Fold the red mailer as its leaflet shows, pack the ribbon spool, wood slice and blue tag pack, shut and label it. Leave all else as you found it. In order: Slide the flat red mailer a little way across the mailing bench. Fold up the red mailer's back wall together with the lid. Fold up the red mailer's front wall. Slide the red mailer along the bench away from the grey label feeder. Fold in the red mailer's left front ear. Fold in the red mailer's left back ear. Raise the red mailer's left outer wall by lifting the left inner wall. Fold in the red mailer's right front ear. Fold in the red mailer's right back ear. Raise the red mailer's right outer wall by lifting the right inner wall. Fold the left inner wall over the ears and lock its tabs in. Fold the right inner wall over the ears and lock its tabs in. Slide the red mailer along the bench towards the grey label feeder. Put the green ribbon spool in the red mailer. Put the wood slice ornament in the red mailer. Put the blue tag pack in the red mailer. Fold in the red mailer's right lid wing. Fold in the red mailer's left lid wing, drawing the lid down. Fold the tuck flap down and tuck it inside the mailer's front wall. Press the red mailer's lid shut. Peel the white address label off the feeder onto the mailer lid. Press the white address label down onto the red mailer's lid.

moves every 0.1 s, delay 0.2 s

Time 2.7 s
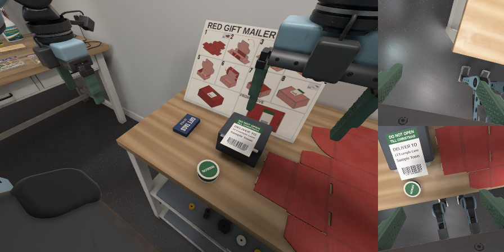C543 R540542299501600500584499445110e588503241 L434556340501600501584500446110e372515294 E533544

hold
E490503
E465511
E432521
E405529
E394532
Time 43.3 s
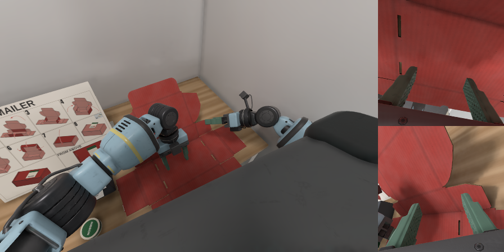C551 R521626357419550531556554562060e615601280 L488643318517595474585499553070e437586268 E475552

B498519487
B497526483
B497530480
B497532478
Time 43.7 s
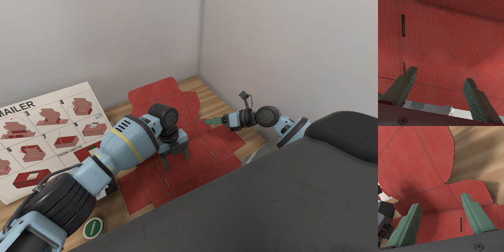C552 R521626357419549531556554562060e614600280 L488643318517595473585500553070e437586268 E475552

B497532478
B497530479
B497525482
B497518487
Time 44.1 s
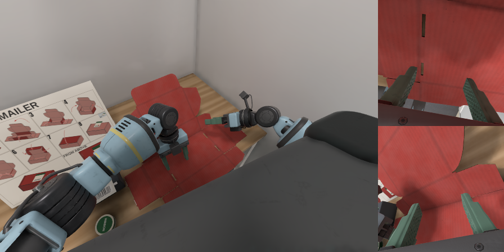C551 R521626357419550531556554562060e616601282 L488643318517595474585499553070e438586269 E475552

B498511492
hold
hold
R500507491503501493500 B500500500
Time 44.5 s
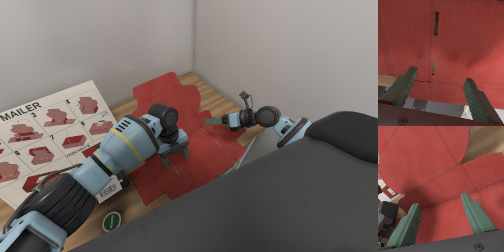C551 R521626357419550531557554562060e615601280 L489643318517595474585499553070e437586269 E475552

R500513480507503486500
R499514475509503483500
R500514477508503483500 L499500500501501500486
R501515478508504483500 L500501506503507501500
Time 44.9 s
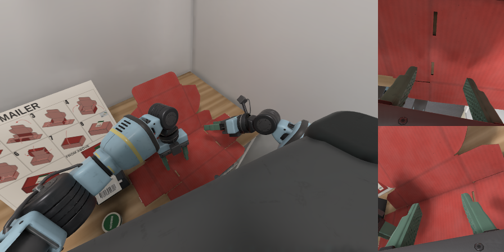C551 R521631350429559538566538565060e617601277 L488643318517595474585499553070e437586269 E475552

R501515478508504483500 L500502512506513502500
R503513477509503482500 L500502514508515502500
R505513475508503483500 L500502514509516502500
R507514469506503489500 L499502514509516503500
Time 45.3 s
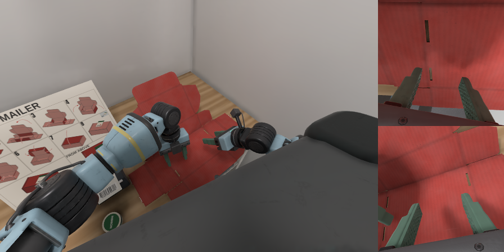C551 R521636341445569548575516564060e614605270 L488644321512597478591498541056e439584269 E475552

R510516460503501494500 L500502514509515503500
R514517453 L500503514508515502500
R516517451 L500503514508516502500
R516518451 L500505513508515502500
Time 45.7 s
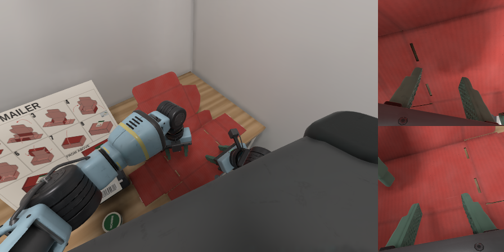C551 R526643324457572554578500563060e615607252 L488645328504599490599498516056e442581271 E475552

R514518454500501500500 L500508512508513502500
R509517465 L500514509505508501500
R503517479 L501517505
R498518493501500501500 L501518503
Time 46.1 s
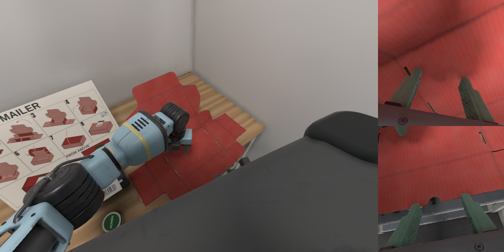C551 R532651305457572555578500562060e618600232 L488649333500600500600500497056e444581272 E475552

R493518504 L500515502
R487512514 L500509500
R484506520
R489502515
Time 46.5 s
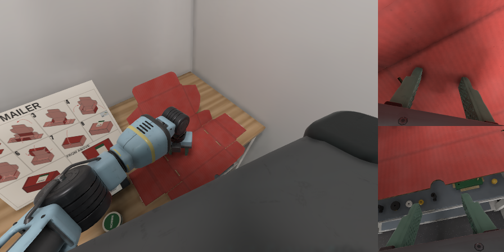C551 R530657305456571555578500562060e616602229 L488653334501600500600499497056e446582272 E475552

hold
hold
R499484503502500502500
R497470506503500503500
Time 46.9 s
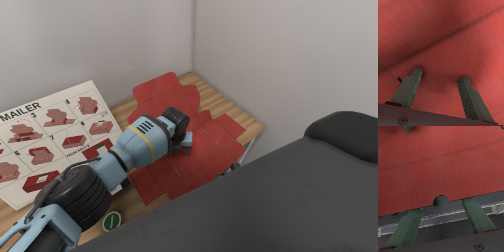C551 R526658309456571555578500562060e612607234 L488653334501600500600499497056e446582272 E475552

R492465512504500503500
R487468518506500504500
R483475523506500505500
R480483527506500505500
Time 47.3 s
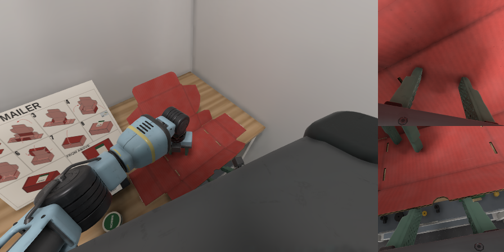C551 R524647312454567558578500562060e613606235 L488653334501600500600499497056e446582272 E475552

R477491530505500505500
R477501530504500504500
R479512528
R482518524501500501500
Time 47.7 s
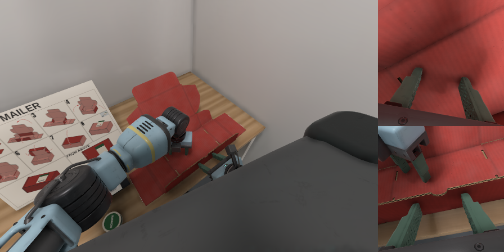C551 R516641322450559563578500562060e607612242 L488653334501600500600499497056e446582272 E475552

R489514515
R495507506
hold
hold
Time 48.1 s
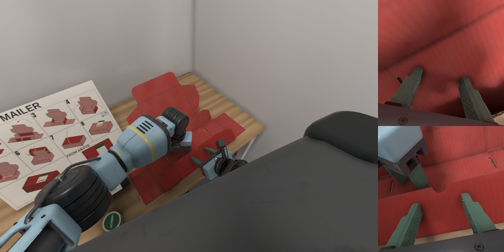C551 R510645329449557564578500562060e600617248 L488653335501600501600499497056e446582272 E475552

hold
hold
R497505504
hold
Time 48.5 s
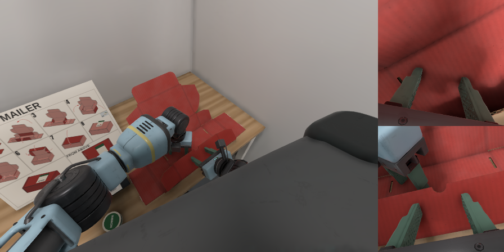C551 R510645329449557564578500562060e599617248 L488653335501600501600499497056e446582272 E475552

hold
hold
hold
R498503503
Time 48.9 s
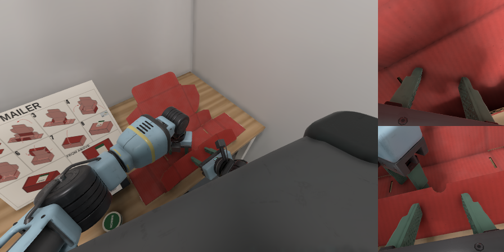C551 R510645330449557564578500562060e599617248 L488653335501600501600499497056e446582272 E475552

R503496497
R509489490500499500500 L499506498
R514488484499499500500 L499493498
R517489481 L499479497499499501500e489492504
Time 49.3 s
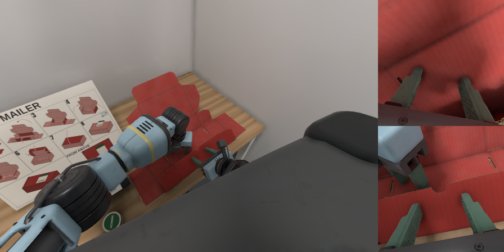C551 R511643328449558564578500562060e601616247 L488653334501600500600499497056e447582271 E475552

R515482484505500504500 L498474495500492501500e483491503
R512474491511500508500 L494479490500485500500e481497499
R507475498510500507500 L493483488500482500500e481502496
R502482504505500504500 L494484488500481500500e483502496
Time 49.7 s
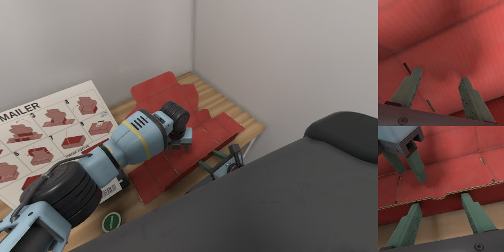C551 R518634321445550567578500563060e610609237 L487644332500600500600500508056e439580272 E475552

R497491513498500499500 L495486488500481500500
R492495521492500494500 L494484488500482500460
R489499527487500490500 L494484488499482499460
R489502528485500488500 L494485488499481500460
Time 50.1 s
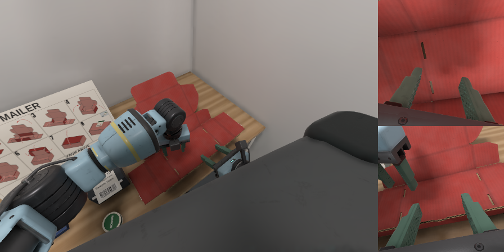C551 R518629324445549568578500563060e611609239 L485637327500600501594500533056e434581271 E475552

R491505526485500488500 L494486486500481500500
R494510521485500488500 L495488484501483499500
R496513519485500488500 L496488477506490496460
R496514518485499489500 L497488471511497492465e465514478
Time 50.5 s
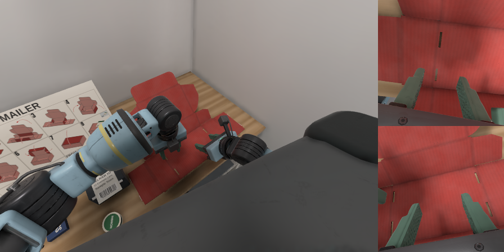C552 R514630336455570556578500563060e603614264 L482631321500600501582500557042e428583268 E475552

R496515517485499489500 L497491467514500490500e461516472
R496516517486500488500 L499492464515501490500
R497520514487500489500 L500493463515502490500
R499524511489500491500 L500492466514502490500
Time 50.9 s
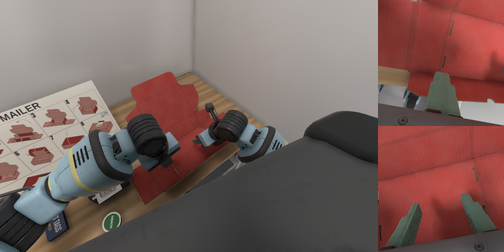C551 R512636344469587538578500563060e592614282 L481626309511598518577481560000e415589259 E475552

R500528507492500494500 L500495478508501494500
R500528504494500495500
R501525502495500496500
R501520501496500497500
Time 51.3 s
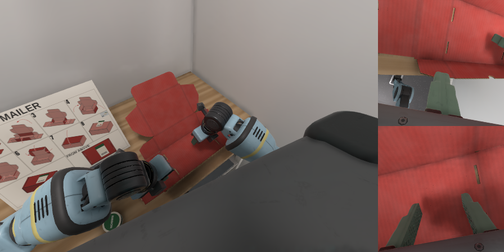C551 R511648348481595523578500563060e582614291 L481623297521592534575463554000e404595246 E475552

R501511500
hold
hold
hold
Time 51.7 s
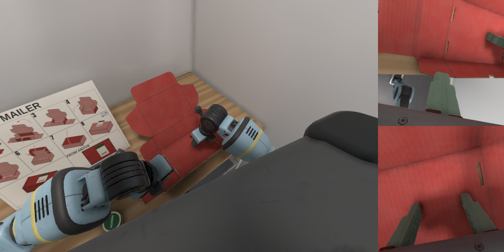C551 R511652349484596521578500563060e580614292 L481623298521592533575463554000e404595247 E475552

hold
hold
hold
L500500502
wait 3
R507508505 L518500510
R514508510 L537500520
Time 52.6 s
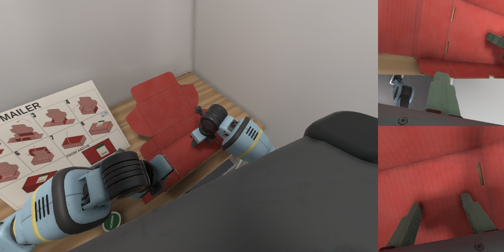C551 R512652349484596521578499563060e580614292 L481623298521592533575463554000e404595246 E475552

R520508515 L546500524e540498528
R521508515 L543500522501500500500e537495525
R521508514 L526499514
R520508514 L509500505
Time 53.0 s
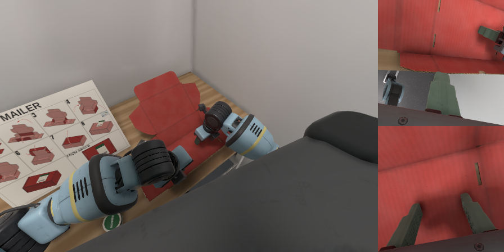C551 R517652354484596521577500563059e584612293 L498623307521592533575463554000e419594257 E475552

R520508514
R520508514
R521508514
R520508513
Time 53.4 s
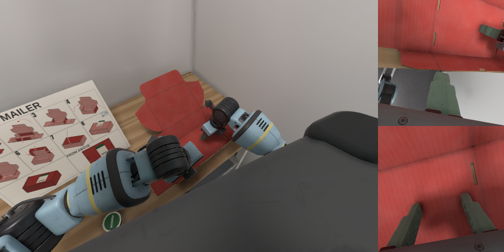C551 R523652358484596521577500563059e587611294 L500623308521592534575463554000e422594259 E475552

R513508508
R508508504
hold
hold
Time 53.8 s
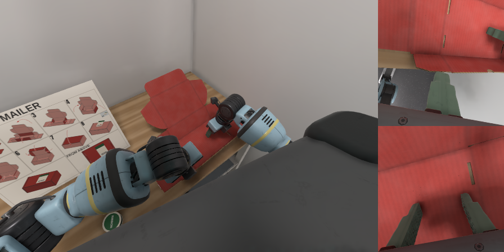C551 R528652362484596521577500563059e589609295 L500623308521592534575463554000e422594258 E475552

R503508501
hold
hold
L501501502
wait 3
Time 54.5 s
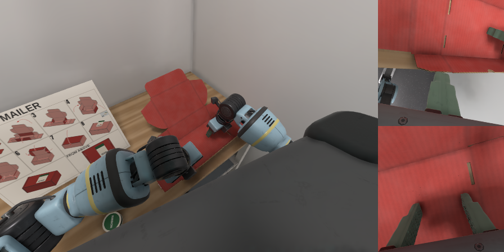C551 R529652362484597520577500563059e590609295 L500623308521592534575463554000e422594259 E475552

L503511494505501497500
L507522487510502493500
L508526484513502491500
L508524485513501492500
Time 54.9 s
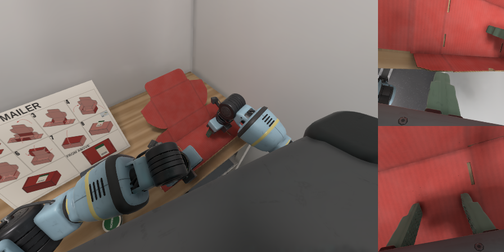C551 R528652362484597520577500563059e589609295 L501626306524589538575458551000e421596257 E475552

L508524486512501492500
L507522488511502493500
L505519494508501494500e493511478
L504516501506501496500
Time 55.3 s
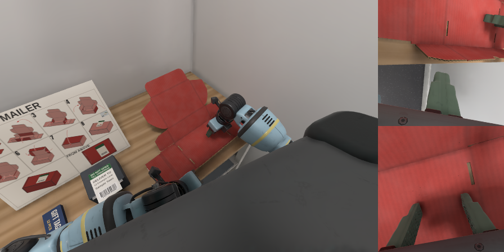C551 R529652362484597520577500563059e590609295 L504638299536576555569439539000e415608239 E475552

L503516510504501496500
L500515517503501496500
L489506520502501498500
L480496519e484487506
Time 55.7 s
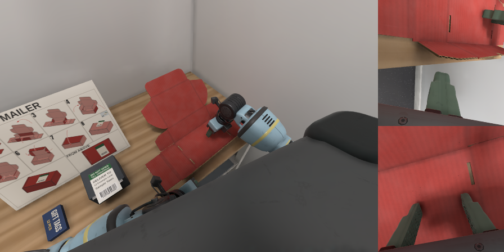C551 R529652362484597520577500563059e590609295 L505644301540570559566433534000e414610235 E475552

L479491521e484484511
L485491525e490485514
L492493529
L499493531
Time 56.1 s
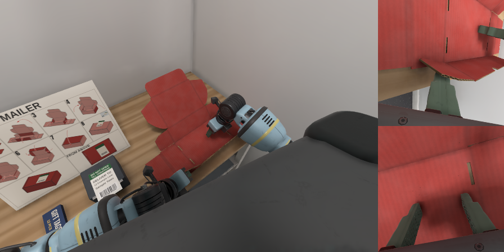C551 R529652362484597521578500563059e590609295 L497642310542568560566432532000e408604239 E475552

L507494530
L514495528
L521498524e522495520
L525501520e525497518
